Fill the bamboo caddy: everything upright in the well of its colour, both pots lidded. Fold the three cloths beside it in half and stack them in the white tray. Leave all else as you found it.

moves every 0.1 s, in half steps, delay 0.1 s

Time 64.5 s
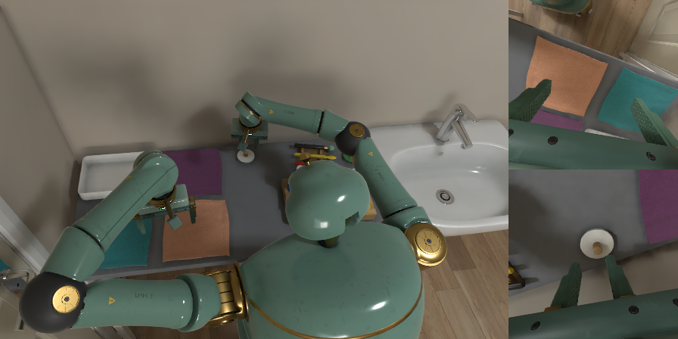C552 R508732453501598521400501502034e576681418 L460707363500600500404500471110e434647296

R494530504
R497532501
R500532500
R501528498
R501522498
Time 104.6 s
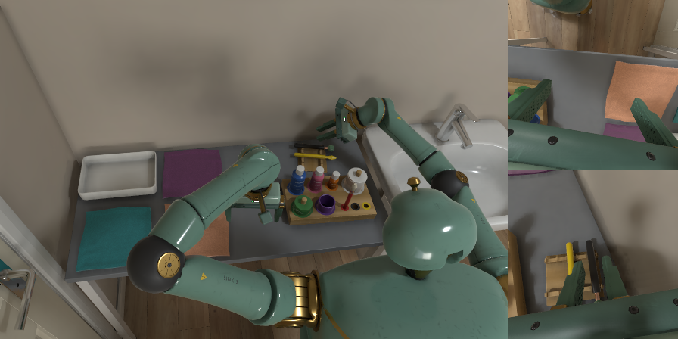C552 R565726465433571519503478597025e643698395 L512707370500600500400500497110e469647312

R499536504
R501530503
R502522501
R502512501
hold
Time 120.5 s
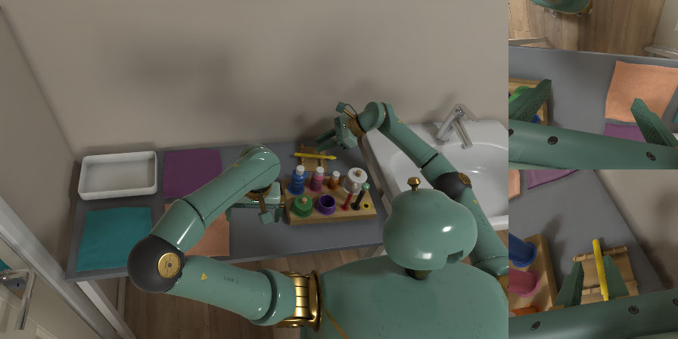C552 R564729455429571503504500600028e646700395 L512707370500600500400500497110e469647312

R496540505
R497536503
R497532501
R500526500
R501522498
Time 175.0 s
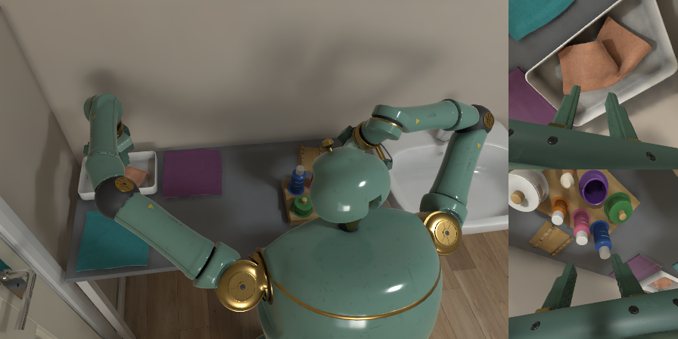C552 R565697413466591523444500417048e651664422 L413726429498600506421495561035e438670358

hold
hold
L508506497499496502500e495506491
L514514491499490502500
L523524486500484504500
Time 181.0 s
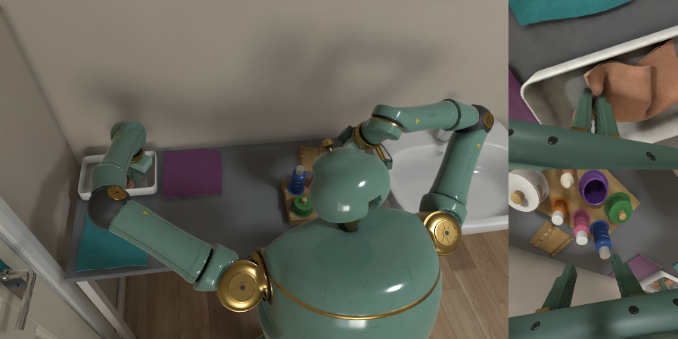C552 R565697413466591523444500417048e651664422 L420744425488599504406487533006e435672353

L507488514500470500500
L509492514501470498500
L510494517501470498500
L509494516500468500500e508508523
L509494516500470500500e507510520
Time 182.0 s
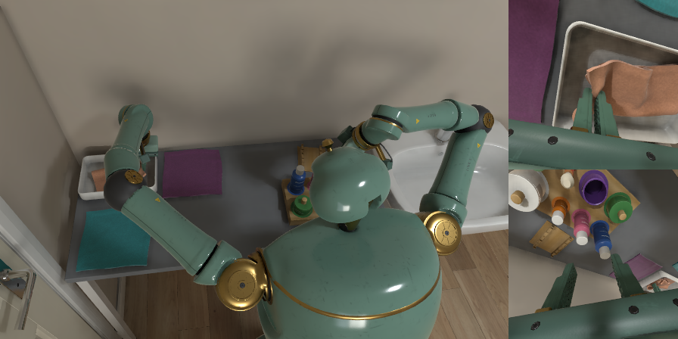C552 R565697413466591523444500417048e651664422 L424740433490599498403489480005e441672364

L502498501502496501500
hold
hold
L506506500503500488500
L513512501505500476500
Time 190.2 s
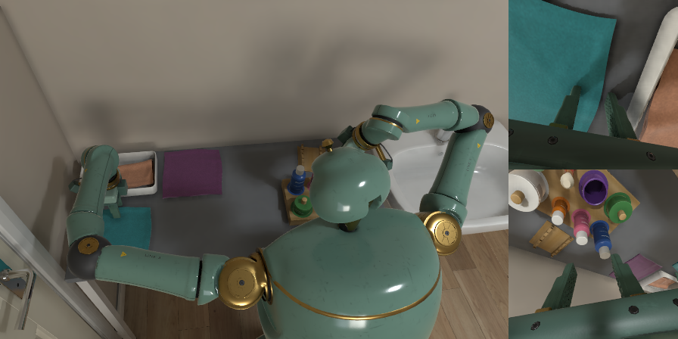C552 R565697413466591523444500417048e651664422 L412749398501600492487508599034e426688332

L501502496500500500492
L500502494
L500502494500500500495
L501502492
L500502494500500500497
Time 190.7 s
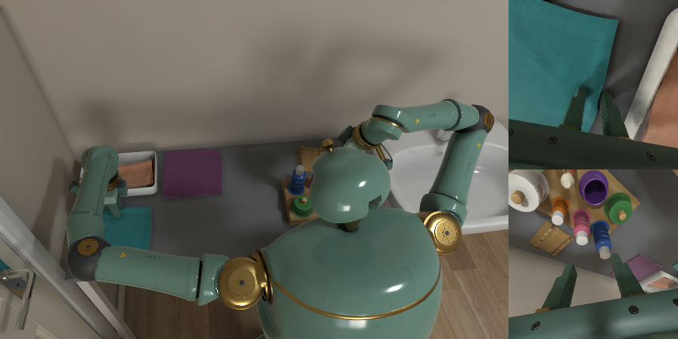C552 R565697413466591523444500417048e651664423 L412749398501600492487508599021e426688331

L501500492
L500502494500500500496
L500502494
L500500494498500499494
L502500490
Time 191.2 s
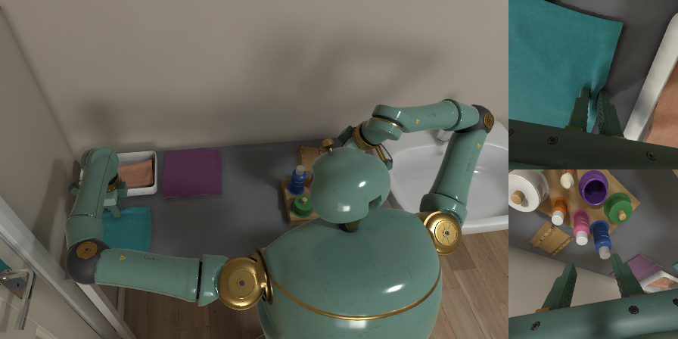C552 R565697413466591523444500417048e651664422 L412749396501600492487508599013e426688329

L502502490500500500500
hold
L501500496500500500503
hold
L501500498500500500495
hold
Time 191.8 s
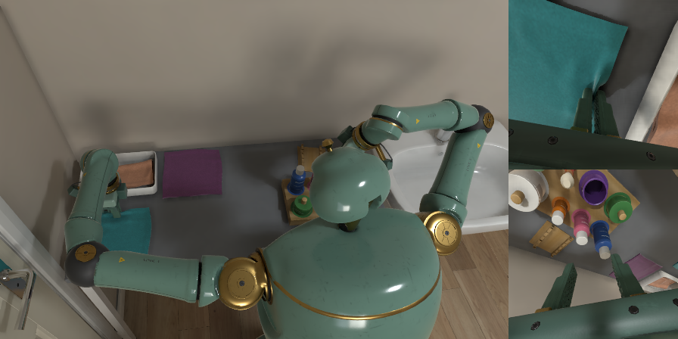C552 R565697413466591523444500417048e651664422 L412748395501600492486508599005e426689328

hold
hold
hold
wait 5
L501492496504500500500
L501482492510500502500
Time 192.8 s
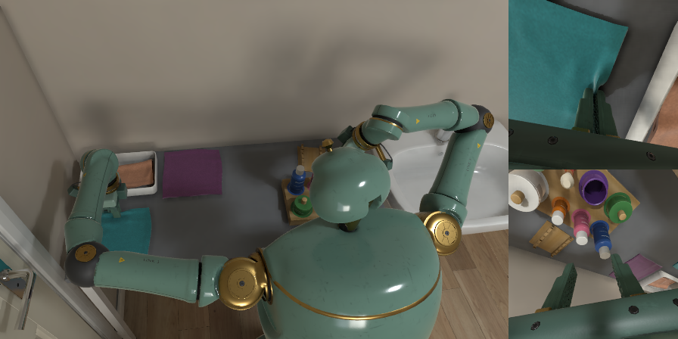C552 R565697413466591523444500417048e651664423 L412748395501600492486508599003e426689328

L501474486516500502500
L503470482520500504500
L504472478523500503500
L503474475523500503500
L504478474523500503500
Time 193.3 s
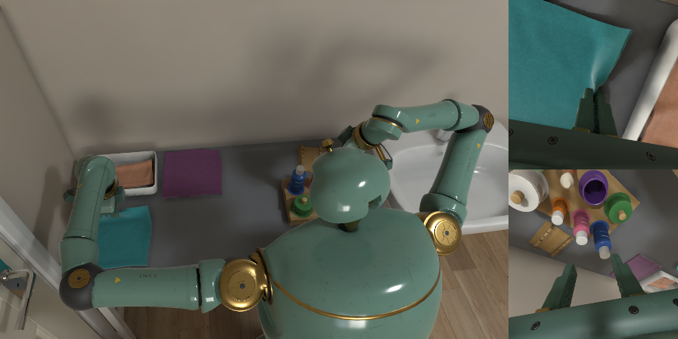C552 R565697413466591523444500417048e651664422 L413742391499600507487493599003e426692316

L505482472523500503500
L505486472523500503500
L504488469525500503500
L504490469525500503500e525540437
L504492467523500503500
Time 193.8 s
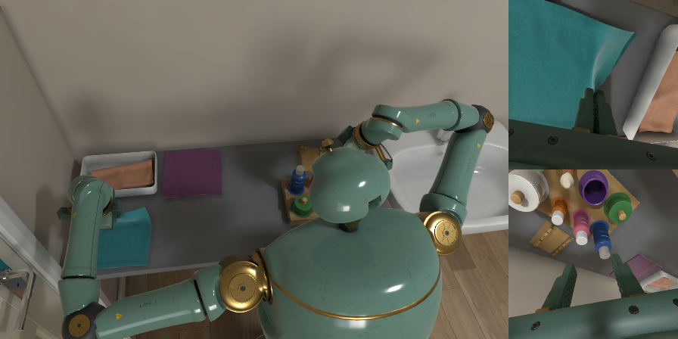C552 R565697413466591523444500417048e651664422 L414738384496596528487472595003e430702299

L504496467523500503500
L506498468523500503500
L506500468523500503500
L504504467523500503500
L504506467525500503500
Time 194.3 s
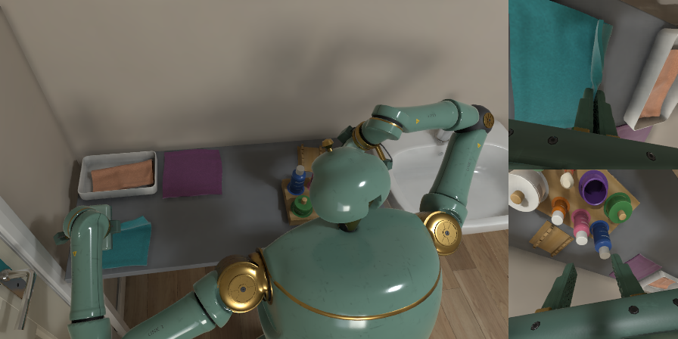C552 R565697413466591523444500417048e651664422 L415737375494588547488452587003e439715284

L506508468525500503500
L506510468522500504500
L506514468522500504500
L504518469523500503500
L503520471521500502500
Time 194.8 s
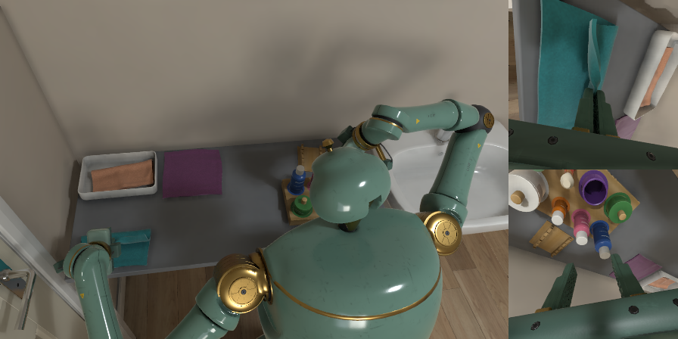C552 R565697413466591523444500417048e651664422 L416740367491576565490435575003e454731274

L504518478517500500500
L504514484513500501500
L502508490508500501500
hold
hold
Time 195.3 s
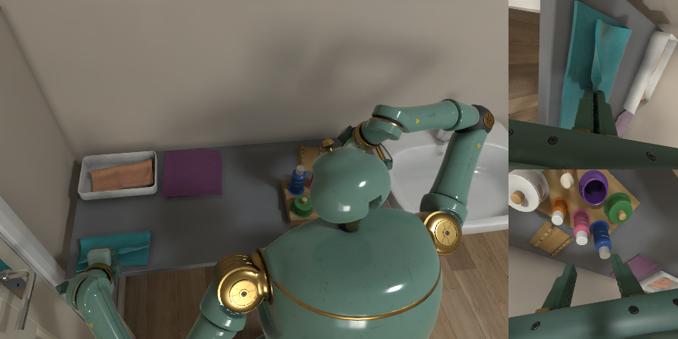C552 R565697413466591523444500417048e651664422 L417744362490566575491425565003e466742273

hold
L501500492
L503500482
L504500478
L504500480
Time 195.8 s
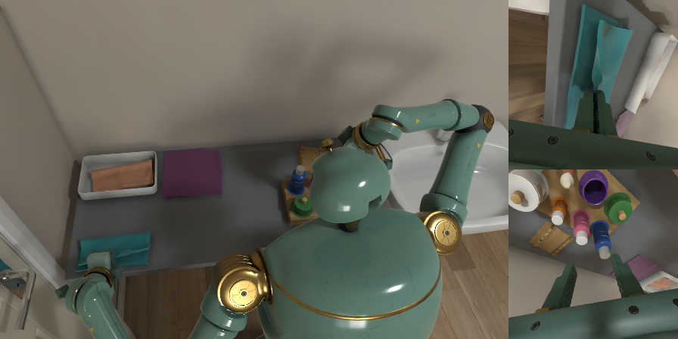C552 R565697413466591523444500417048e651664422 L417744359490566575491424565003e467742272

hold
L500498496
hold
hold
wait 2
L500500500500500500510
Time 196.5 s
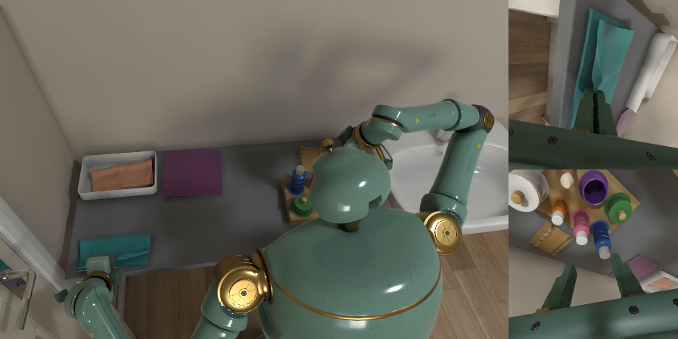C552 R565697413466591523444500417048e651664422 L417744357490566575491424565003e469742271

hold
hold
hold
hold
hold
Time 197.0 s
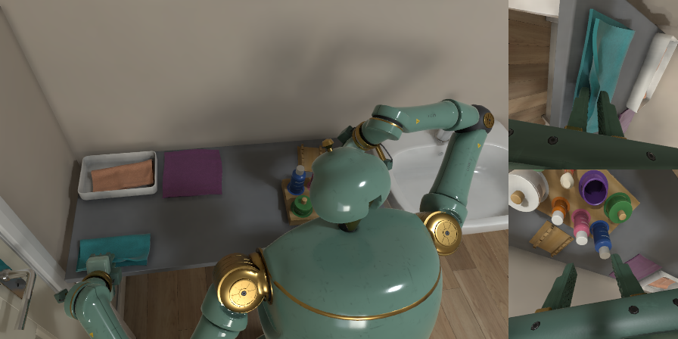C552 R565697413466591523444500417048e651664422 L417744357490566575491425565013e469742271

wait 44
L501498498500500500509
hold
hold
hold
hold
L502498490494500500500
L504494480487500499500
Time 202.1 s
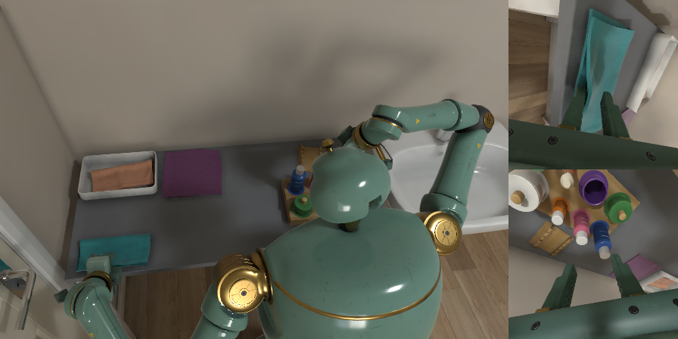C552 R565697413466591523444500417048e651664422 L417744357490566575491425565022e469742271

L506488474484500498500
L507486473482500497500
L506484474478494496500
L506480479474488496500
L508480486475486497500
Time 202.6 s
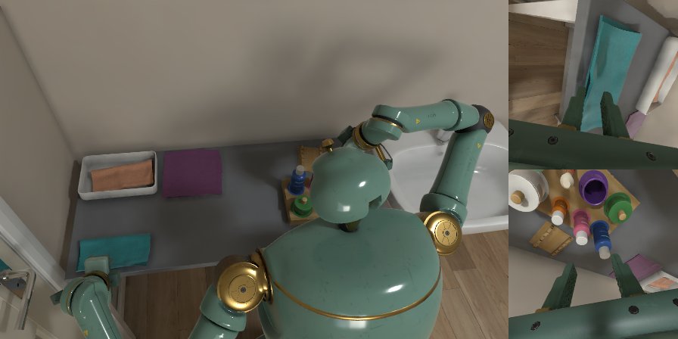C552 R565697413466591523444500417048e651664422 L419742351490577564488436576022e466732265

L506484490482488497500
L503490493490494498500
hold
hold
hold
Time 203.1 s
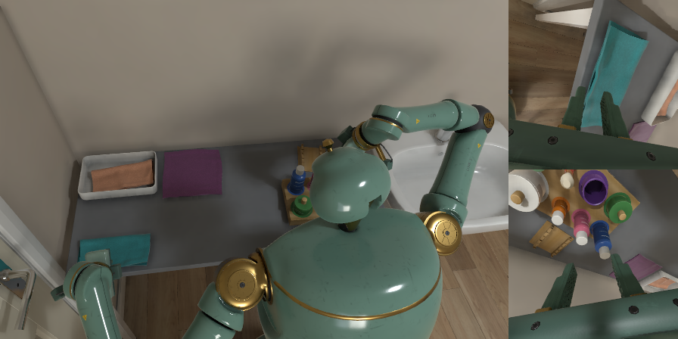C552 R565697413466591523444500417048e651664422 L420738348488585551480447583022e461721263

L504500501499496497500
L505498504497490497500
L506496507496484499500
L510496508494478498503
L512496509493472495500
L513496512491470494500e473476513
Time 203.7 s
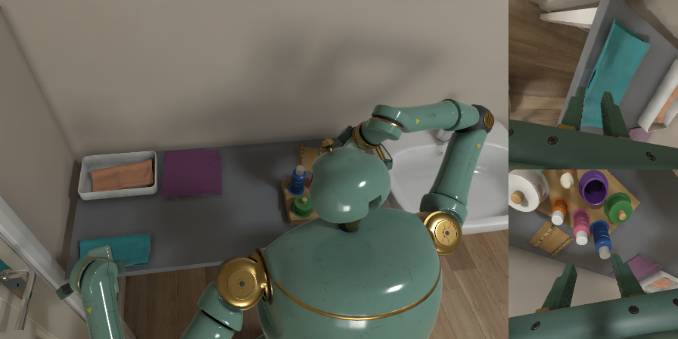C552 R565697413466591523444500417048e651664422 L421738350484587547470451582025e460718263

L514496512491470494500e471482519
L514496512492468493503e467486523
L514496512492468493500e466482525
Re499498497 L514494512491468494500e463476528
L516496513490468494500e461478534
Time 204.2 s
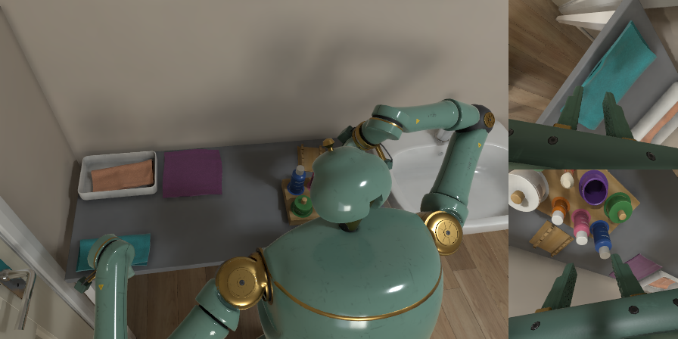C552 R565697413466591523444500417048e651664422 L425737353478591534445460573028e452712267

L516496515490468492504e461478534
L514496512492468493500e465478533
L515496510492468493500e466476532
L514502512494468493500e470484533
L511506515497468492500e475492531
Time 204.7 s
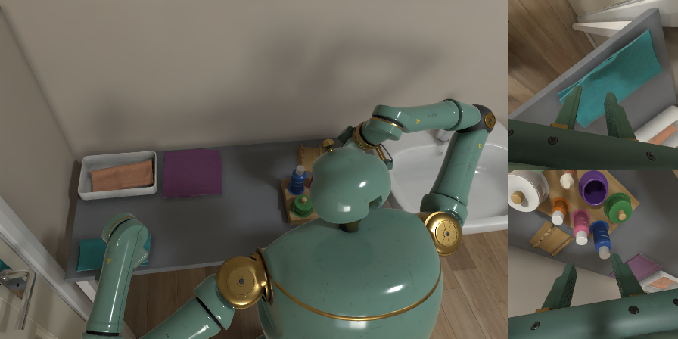C552 R565697413466591523444501417048e651664422 L429736356476595519423469556032e442706276

L512506513499468493500e478492532
L512506513499466493500e477494530
L514508514499466491500e479496530
L512506513499468491503e482494529
L512506513499468493500e484492530
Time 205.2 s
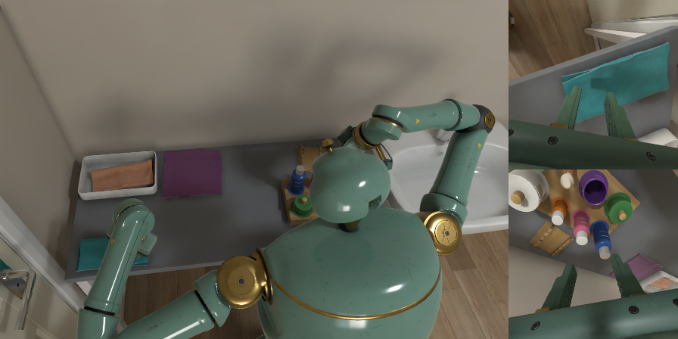C552 R565697413466591523444500417048e651664422 L432738360478597509408477530032e436704285

L514506514499468493500e484492528
L513508516499468491500e485490526
L512508513499468491500e488488525
L513506512499472493500e490492526
L511504511498476495500e491498522
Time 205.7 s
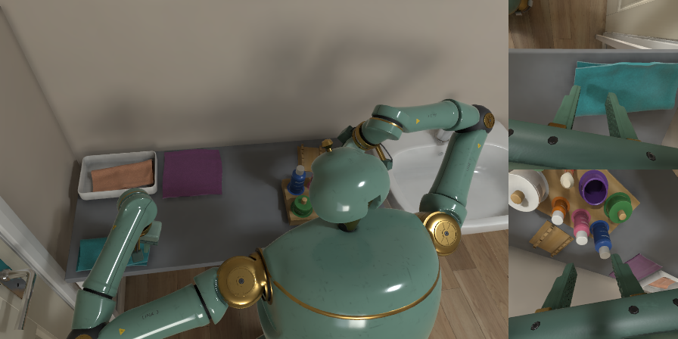C552 R565697413466591523444500417048e651664422 L436741364484599502401484502035e432701293

L507502509500482496500
L504502506501488498500
L502502501501494498500
hold
hold
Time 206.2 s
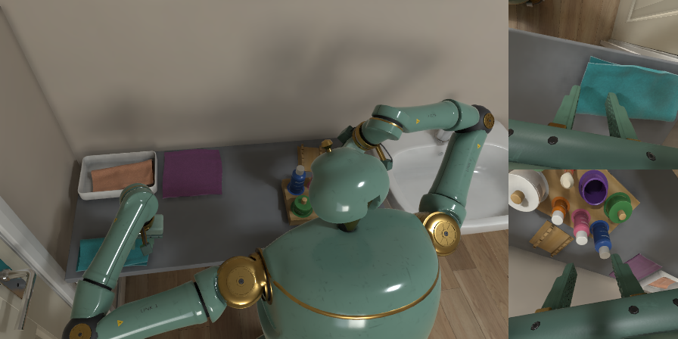C552 R565697413466591523444500417048e651664422 L437742366487599499402487487035e431701296

hold
L503508499
L505516498
L505520498
L504520500
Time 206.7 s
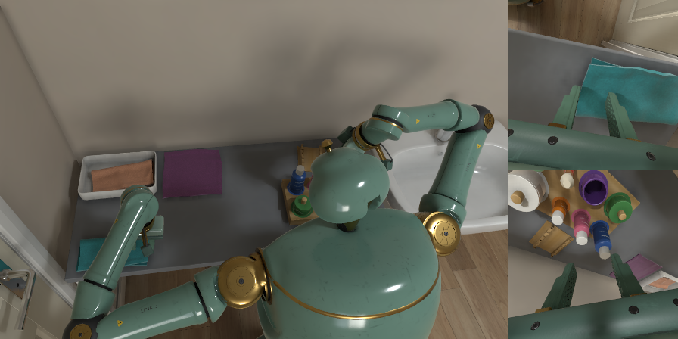C552 R565697413466591523444500417048e651664422 L438743366488599499402488487035e431701296

L503516499
L503512499
L501510498
L501508498
L500504500
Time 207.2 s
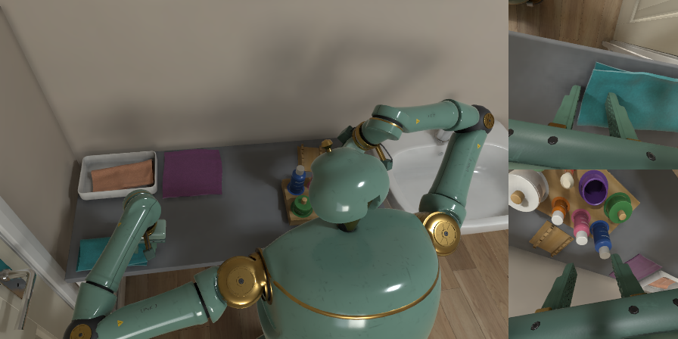C552 R565697413466591523444500417048e651664422 L438748366488599499402488487035e431702295

L500502500
hold
hold
L498502499500500500496
L496502499500500500492
L496502499
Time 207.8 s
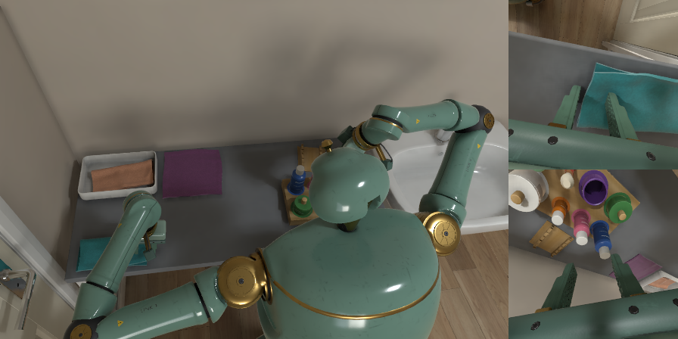C552 R565697413466591523444500417048e651664422 L438749366488599499402488487035e431702295

L496502499500500500495
L494500498
L496500499500500500497
L494502498
L494502498500500500495
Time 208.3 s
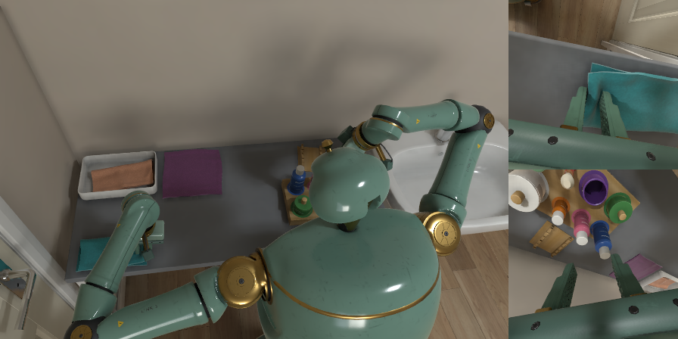C552 R565697413466591523444500417048e651664422 L437749366487599499402487487019e431702295

L494500498
L494502498500500500493
L493502497
L493500497
L493502497
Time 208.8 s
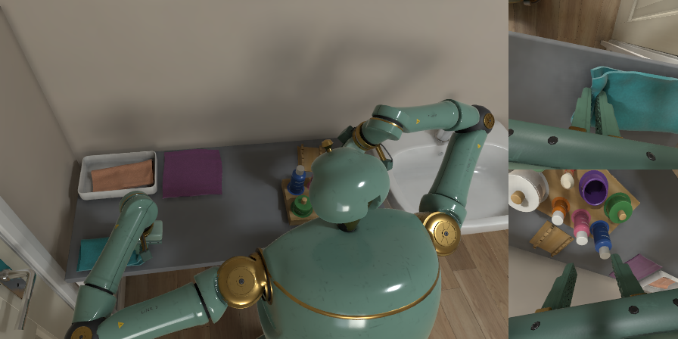C552 R565697413466591523444500417048e651664422 L436748365487599499402487487008e431702294

hold
hold
hold
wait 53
L494492500501500498500
L490480498503500497500
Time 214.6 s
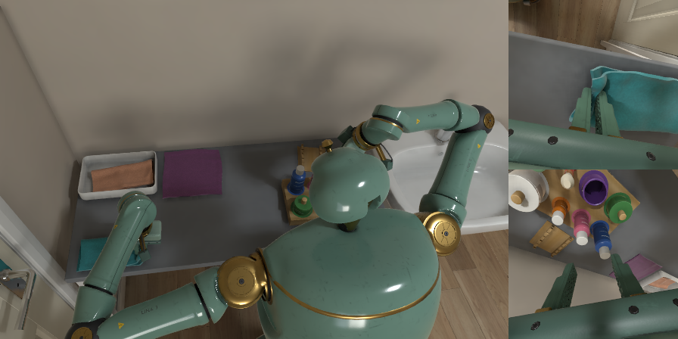C552 R565697413466591523444500417048e651664422 L435748365488599499402488487008e432702294

L488468497505500498500
L487458499506500496500
L487452501506500496500
L487452501507500494500
L487452501509500495500
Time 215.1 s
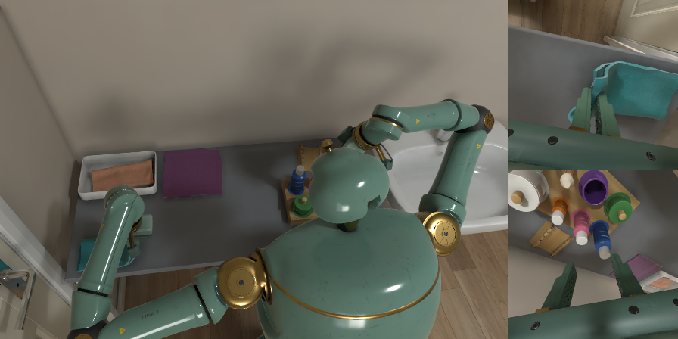C552 R565697413466591523444500417048e651664422 L432738365491600504401492486008e432703293

L486452503508500497500
L483450504508500497500
L482450508508500497500
L480446512510500497500
L477444514513500499500
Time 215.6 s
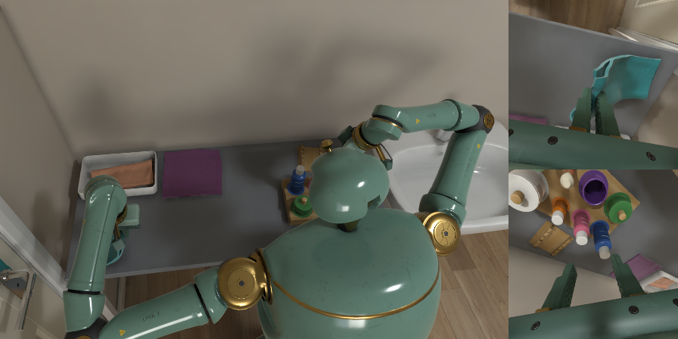C552 R565697413466591523444500417048e651664422 L427725367495599512401497486008e432701294

L476442516513500501500
L476442518513500501500
L476444523510500502500
L474450526509500504500
L473456535504500506500
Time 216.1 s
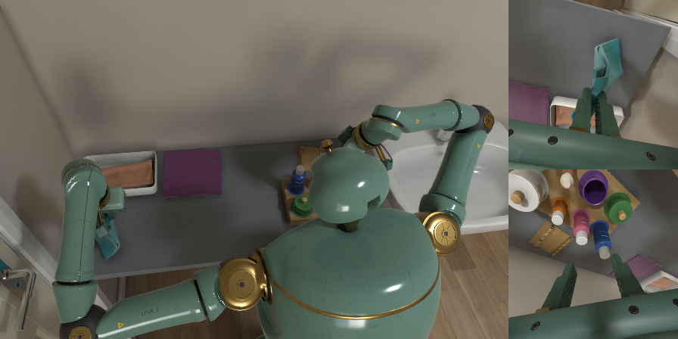C552 R565697413466591523444500417048e651664422 L421710372495597523401498486007e430698299

L473460541501498509500
L473462545499496513500e490464548
L475462546499496513500
L477466542499498513500
L479472537500498511500
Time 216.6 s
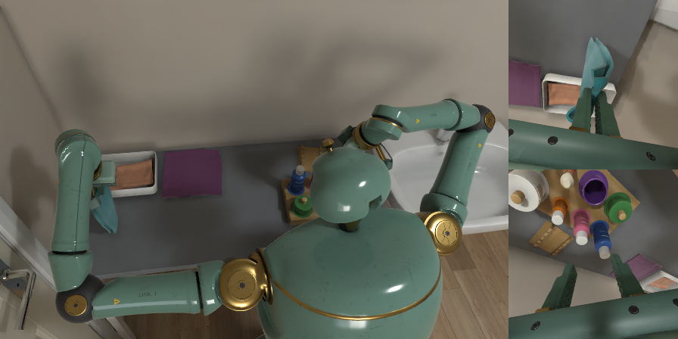C552 R565697413466591523444501417048e651664422 L414699384487596523402490484007e427690311

L483478527499498508500
L488484519500498506500
L494490509
L499496502
hold
